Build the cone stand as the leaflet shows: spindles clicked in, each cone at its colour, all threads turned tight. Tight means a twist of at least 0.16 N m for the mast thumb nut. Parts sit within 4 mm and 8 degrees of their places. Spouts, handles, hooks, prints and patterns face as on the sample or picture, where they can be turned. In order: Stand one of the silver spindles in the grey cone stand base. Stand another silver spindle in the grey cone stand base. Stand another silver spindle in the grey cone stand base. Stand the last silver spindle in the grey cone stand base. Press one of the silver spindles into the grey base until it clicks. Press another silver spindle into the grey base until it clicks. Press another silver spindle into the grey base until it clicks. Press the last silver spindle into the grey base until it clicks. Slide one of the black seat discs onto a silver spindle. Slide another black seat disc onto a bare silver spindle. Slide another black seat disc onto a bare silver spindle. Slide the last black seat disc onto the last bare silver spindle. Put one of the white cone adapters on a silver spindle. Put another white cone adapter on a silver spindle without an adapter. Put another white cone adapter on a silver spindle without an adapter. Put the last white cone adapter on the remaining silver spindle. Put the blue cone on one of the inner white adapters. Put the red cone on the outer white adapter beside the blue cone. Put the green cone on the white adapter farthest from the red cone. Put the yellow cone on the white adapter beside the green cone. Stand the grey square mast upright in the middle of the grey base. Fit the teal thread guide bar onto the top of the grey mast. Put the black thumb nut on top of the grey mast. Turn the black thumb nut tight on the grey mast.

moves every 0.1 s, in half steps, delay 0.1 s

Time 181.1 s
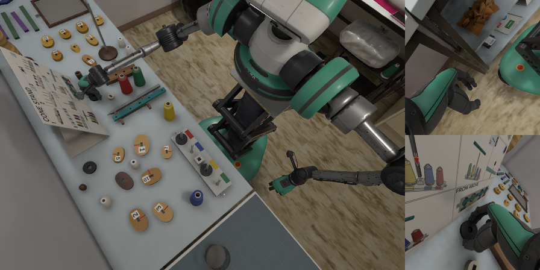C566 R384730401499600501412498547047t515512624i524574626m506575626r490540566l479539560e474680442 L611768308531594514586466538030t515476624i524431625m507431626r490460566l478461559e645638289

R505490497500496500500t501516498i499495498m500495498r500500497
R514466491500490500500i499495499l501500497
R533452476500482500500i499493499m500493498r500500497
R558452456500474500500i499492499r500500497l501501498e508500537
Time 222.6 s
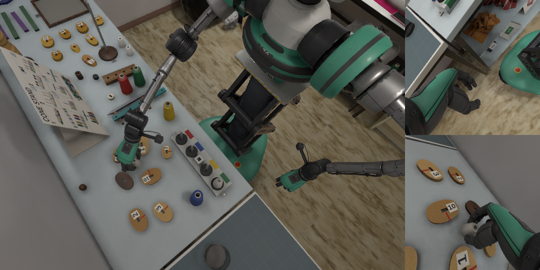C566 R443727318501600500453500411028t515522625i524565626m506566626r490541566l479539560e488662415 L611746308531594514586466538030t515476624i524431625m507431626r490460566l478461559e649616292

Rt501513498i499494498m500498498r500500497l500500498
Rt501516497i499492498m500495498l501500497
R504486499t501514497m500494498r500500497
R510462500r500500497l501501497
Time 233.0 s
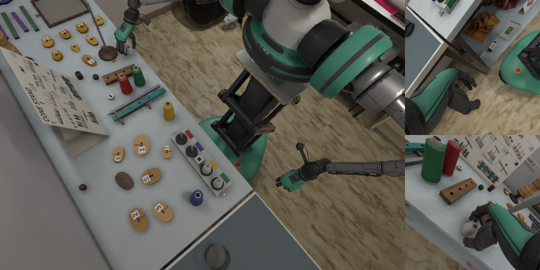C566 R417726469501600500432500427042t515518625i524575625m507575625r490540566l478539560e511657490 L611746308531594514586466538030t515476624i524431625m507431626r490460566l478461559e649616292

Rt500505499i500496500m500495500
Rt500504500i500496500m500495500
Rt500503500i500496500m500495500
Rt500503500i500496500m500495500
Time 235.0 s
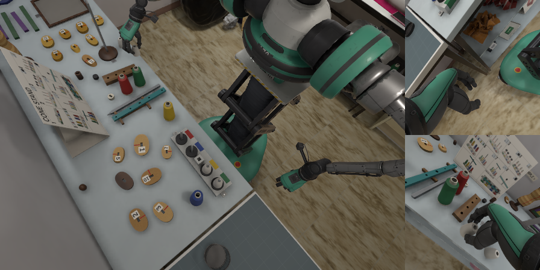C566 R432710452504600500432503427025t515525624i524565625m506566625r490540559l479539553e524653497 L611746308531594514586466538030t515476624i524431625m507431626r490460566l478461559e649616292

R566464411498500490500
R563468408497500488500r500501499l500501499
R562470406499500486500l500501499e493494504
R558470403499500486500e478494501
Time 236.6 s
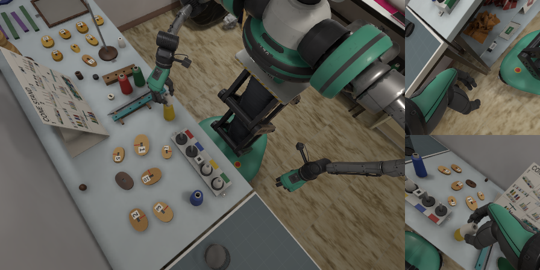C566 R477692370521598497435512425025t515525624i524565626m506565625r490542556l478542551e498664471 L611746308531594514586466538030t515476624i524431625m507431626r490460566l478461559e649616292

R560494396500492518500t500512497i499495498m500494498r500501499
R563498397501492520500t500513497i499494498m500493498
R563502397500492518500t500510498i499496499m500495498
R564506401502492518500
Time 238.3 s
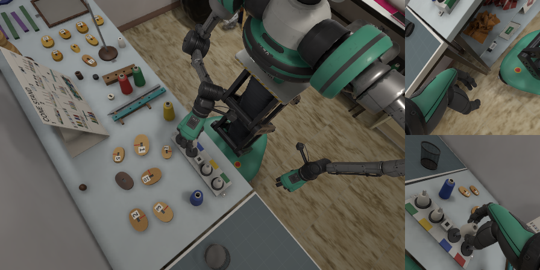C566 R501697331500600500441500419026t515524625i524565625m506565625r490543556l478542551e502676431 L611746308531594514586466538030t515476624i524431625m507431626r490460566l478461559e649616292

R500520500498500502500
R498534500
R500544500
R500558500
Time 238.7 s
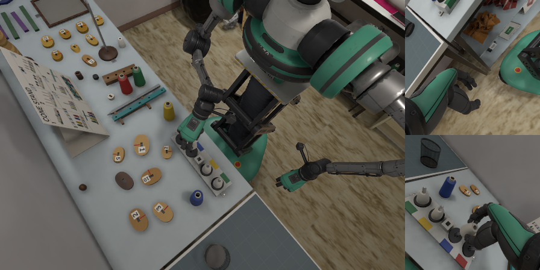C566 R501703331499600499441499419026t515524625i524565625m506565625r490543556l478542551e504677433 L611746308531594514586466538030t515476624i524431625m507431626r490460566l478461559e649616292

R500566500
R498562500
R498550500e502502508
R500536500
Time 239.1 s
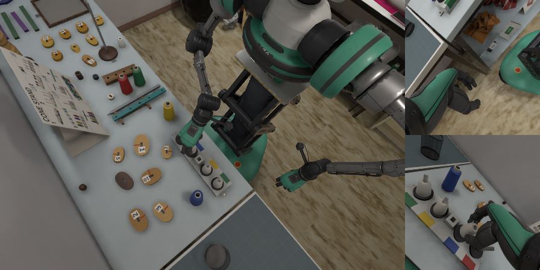C566 R501715331499600499441499419026t515524625i524564625m506565625r490543556l478542551e505678436 L611746308531594514586466538030t515476624i524431625m507431626r490460566l478461559e649616292

R500524500
R500512500
hold
hold
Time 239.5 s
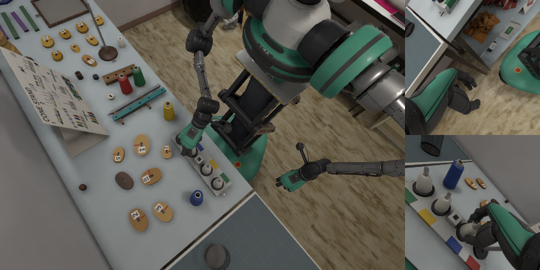C566 R501718331499600499441499419026t515524625i524564625m506565625r490543556l478542551e506678436 L611746308531594514586466538030t515476624i524431625m507431626r490460566l478461559e649616292

R500498500t501508499m500496499
Rt500503500i500499500m500498500
R500496500t500499500i500501500m500501500
R500492500t500499500i500502500m500501500
R500472500t500498500i500502500m500502500
R498448502t500498500i500503500m500503500
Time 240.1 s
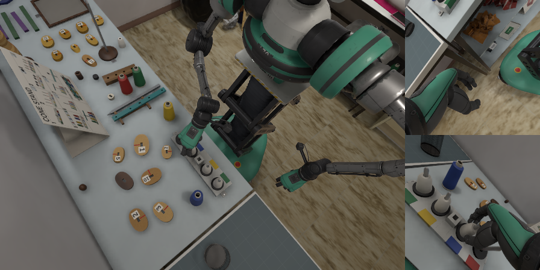C566 R501716331499600499441499419030t515522625i524566626m506567626r490543556l478542551e505678436 L611746308531594514586466538030t515476624i524431625m507431626r490460566l478461559e649616292

R489426515500506500500t500495500i500507500m500506500r500499501l500499501
R477422532500512500500t500491500i500512500m500511500r500499502
R456438559500520498500i500511500m500510500r500498506l501498505
R441464583501526494500t500496500r500499505l501499504
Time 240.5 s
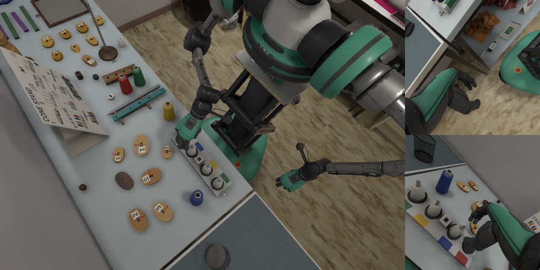C566 R497702337499600498435498424047t515514625i524577626m506577626r490541558l478540552e503677439 L611746308531594514586466538030t515476624i524431625m507431626r490460566l478461559e649616292

R432482596500530492500e484484582
R430488598498530490500r500498503l501499503
R430492598497530488500r500498503
R432494598499530488500r500499503l501499503
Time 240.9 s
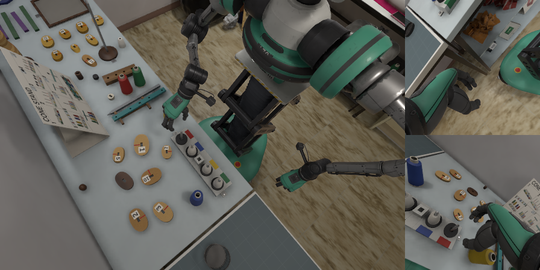C566 R483699356506600496421502439051t515514625i524580626m506579626r490539563l479539557e501673456 L611746308531594514586466538030t515476624i524431625m507431626r490460566l478461559e649616292

R432496598499528488500l500500502
R433496600500528490500r500501501
R433496600500526490500r500501501
R435496599502526491500r500501501e501448576
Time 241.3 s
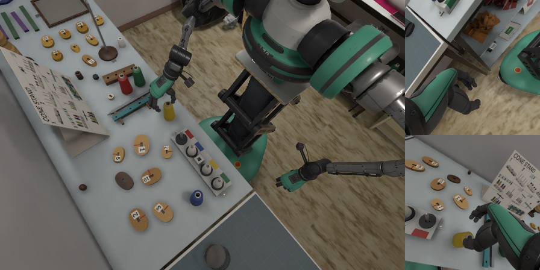C566 R469698376513599494411508455051t515514625i524580626m506579626r490540565l479539559e501665473 L611746308531594514586466538030t515476624i524431625m507431626r490460566l478461559e649616292

R435496599503526493500
R435494599503524495500
R436494599503522497500
R437496601506522499500
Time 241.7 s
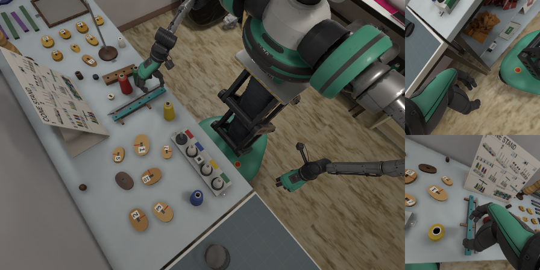C566 R456697396515599492405513471051t515514625i524580626m506579626r490540566l479539559e503654487 L611746308531594514586466538030t515476624i524431625m507431626r490460566l478461559e649616292

R439498600506522501500
R439500602507520503500
R441502600505518505500
R441504602506518507500
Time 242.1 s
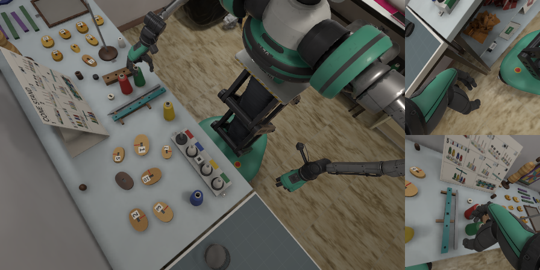C566 R444697416513599494402512485051t515514625i524580626m506579626r490540566l479539559e510650494 L611746308531594514586466538030t515476624i524431625m507431626r490460566l478461559e649616292

R441508600506516509500
R441510600508516508500
R441514600508516506500e521496510
R443516599506516507500e514496507
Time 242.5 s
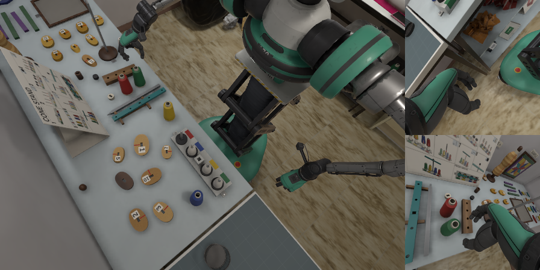C566 R431699436508600497400508497051t515514625i524580626m506579626r490540566l479539559e516650496 L611746308531594514586466538030t515476624i524431625m507431626r490460566l478461559e649616292

R443520599504516507500e512498506
R443522599504516507500e507502503
R443522599504516507500e498498500
R444526597506516507500
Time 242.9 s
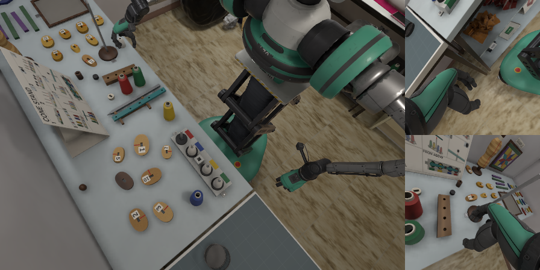C566 R419703457503600498400503508051t515514625i524580626m506579626r490540566l479539559e517650497 L611746308531594514586466538030t515476624i524431625m507431626r490460566l478461559e649616292

R444528595503516505500
R445532591503514503500
R452532579503514503500
R461530564502512502500
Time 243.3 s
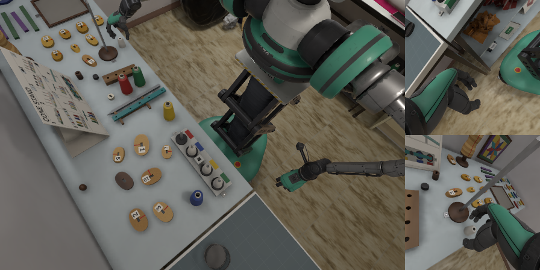C566 R408709475501600500402501518051t515514625i524580626m506579626r490540566l479539559e513650495 L611746308531594514586466538030t515476624i524431625m507431626r490460566l478461559e649616292

R475526543500508502500
R483520524500504502500
R494514510
R497506505
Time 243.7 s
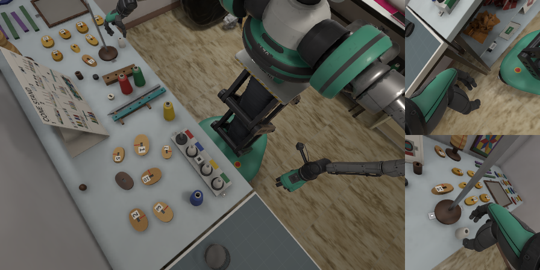C566 R404714481500600500402500522051t515514625i524580626m506579626r490540566l479539559e510650494 L611746308531594514586466538030t515476624i524431625m507431626r490460566l478461559e649616292

hold
R500502500500502500500
hold
hold
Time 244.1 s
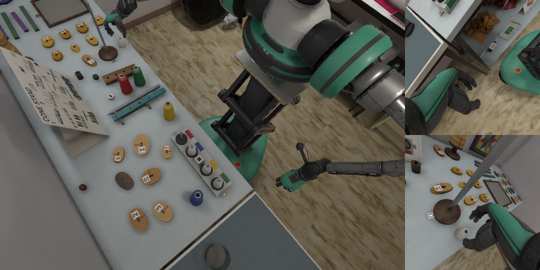C566 R404714481500600500403500523051t515514625i524580626m506579626r490540566l479539559e510651494 L611746308531594514586466538030t515476624i524431625m507431626r490460566l478461559e649616292

hold
R502522502e498500498
R503544505498500500500
R503552505
R502544502498500500500
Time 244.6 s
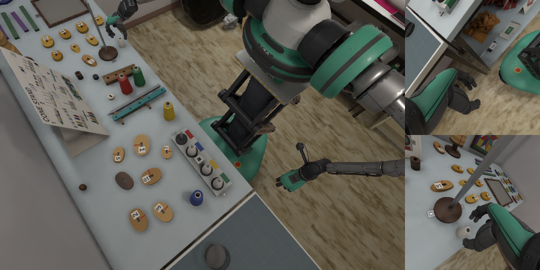C566 R404720482500600499403500523051t515514625i524580626m506579626r490540566l479539559e510652492 L611746308531594514586466538030t515476624i524431625m507431626r490460566l478461559e649616292

R502534500
R500524500
R500512500
R500504500
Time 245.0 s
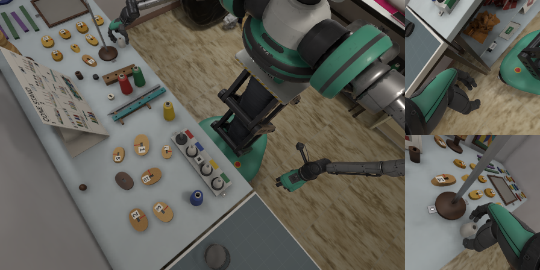C566 R404726482500600499403500522051t515514625i524580626m506579626r490540566l479539559e509654491 L611746308531594514586466538030t515476624i524431625m507431626r490460566l478461559e649616292

hold
hold
Rt500505500i500495500m500494500
hold
Rt500505500i500495500m500494500
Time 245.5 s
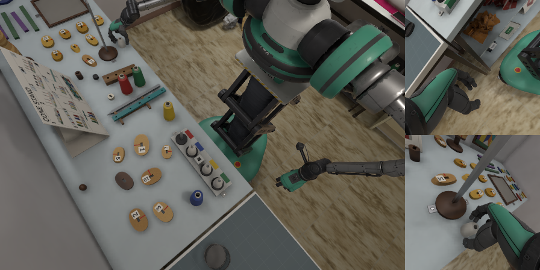C566 R405727482500600499403500522044t515517625i524576626m506575626r490540566l479539559e509654491 L611746308531594514586466538030t515476624i524431625m507431626r490460566l478461559e649616292

Rt500505500i500494500m500494500
Rt500505500i500494500m500494500
R500500500t500506500i500494500m500494500
Rt500506500i500494500m500494500
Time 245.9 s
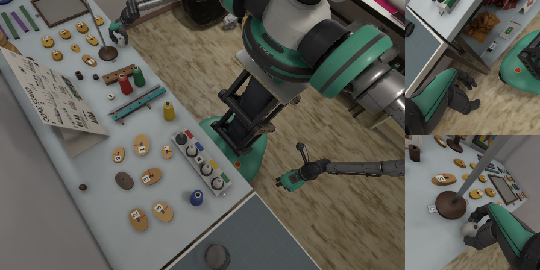C566 R405727482500600499403500522031t515522625i524570626m506568626r490540566l479539559e509654491 L611746308531594514586466538030t515476624i524431625m507431626r490460566l478461559e649616292

Rt500506500i500494500m500494500
Rt500501499i500494499m500499499
Rt500507498i500498499m500498498
Rt501512497i499497499m500496498r500500498l500501499
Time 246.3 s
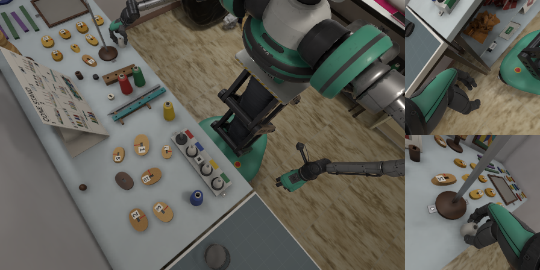C566 R405727482500600499403500522028t515523625i524566626m506566625r490540566l479539559e509654491 L611746308531594514586466538030t515476624i524431625m507431626r490460566l478461559e649616292

Rt502518496i499495499m500494498r500500497l501500497
R503486497500498500500t501516496i499493498m499493498l501501497
R508460492500494500500t501514497r500500497
R521440477500488500500r500500497l501501498
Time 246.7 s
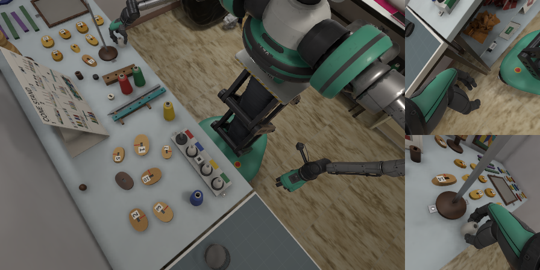C566 R405723482500600499402500521026t515526624i524567626m506566625r490540563l479540556e510653492 L611746308531594514586466538030t515476624i524431625m507431626r490460566l478461559e649616292

R541434454500482500500l500500498
R559440435500478500500r500500497l500500498
R567446423500476500500
R569452416500476500500r500501497l500501498e545490518
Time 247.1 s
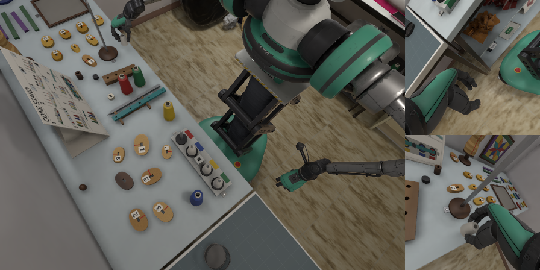C566 R416711470499600499400499507026t515525625i524567625m506566625r490540559l479540554e520650498 L611746308531594514586466538030t515476624i524431625m507431626r490460566l478461559e649616292

R568458413498476500500e539490516
R568462411498476500500
R567468407500476498500r500501498l500501498
R564468403500476500500
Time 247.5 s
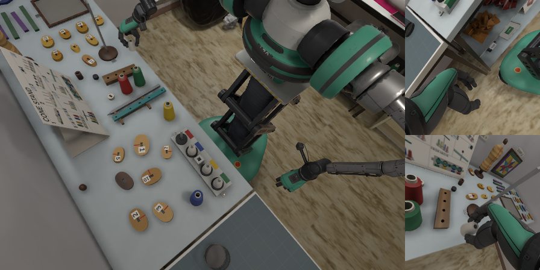C566 R429703452499600499400499490026t515525625i524567625m506566625r490541557l478541552e527649500 L611746308531594514586466538030t515476624i524431625m507431626r490460566l478461559e649616292

R564472401500476500500
R562474402500474500500r499502499e497494503
R559478400500474498500e484492502
R557480399500474500500e473494500
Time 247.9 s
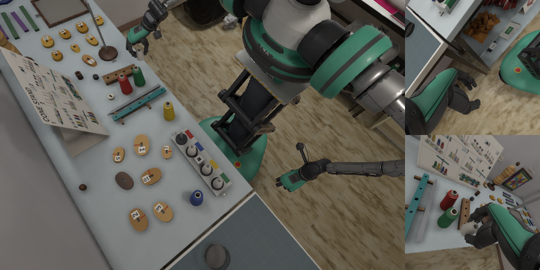C566 R442698433498600500404498473026t515525625i524567625m506566625r490543556l478542551e527648500 L611746308531594514586466538030t515476624i524431625m507431626r490460566l478461559e649616292

R555480399500474500500e464496496
R556484397500472500500e453496492
R554482395498470498500e442496487
R554486395500470498500e430496481
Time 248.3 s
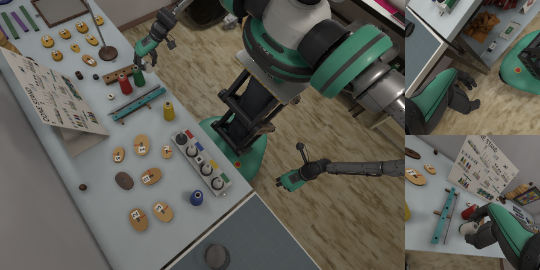C566 R454695412498600500411498455026t515525625i524567625m506566625r490543556l478542551e517647498 L611746308531594514586466538030t515476624i524431625m507431626r490460566l478461559e649616292

R554488395500470498500e421496471
R554490395500470500500
R554492395500468500500
R554492395500468498500
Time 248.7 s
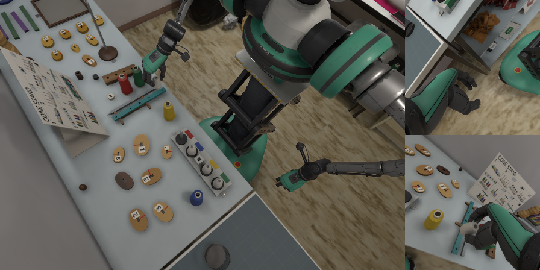C566 R465693391498600500422499437026t515525625i524567625m506566625r490543556l478542551e502648490 L611746308531594514586466538030t515476624i524431625m507431626r490460566l478461559e649616292

R554494393498466498500
R555496393498466498500
R555498393500464498500
R555500393500466498500
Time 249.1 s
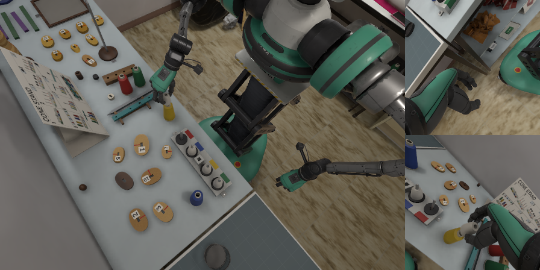C566 R476692370499600501439500421026t515525625i524567625m506566625r490543556l478542551e496661473 L611746308531594514586466538030t515476624i524431625m507431626r490460566l478461559e649616292

R556502395498466498500
R552506404498468498500
R543510418500472498500
R531516439500480498500
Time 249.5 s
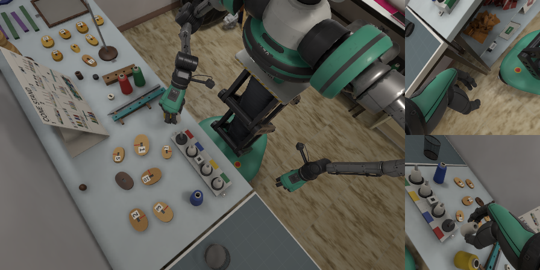C566 R487694351500600501457501410026t515525625i524567625m506566625r490543556l478542551e494669455 L611746308531594514586466538030t515476624i524431625m507431626r490460566l478461559e649616292

R522518460498486500500
R512516481498492500500
R505510493
hold
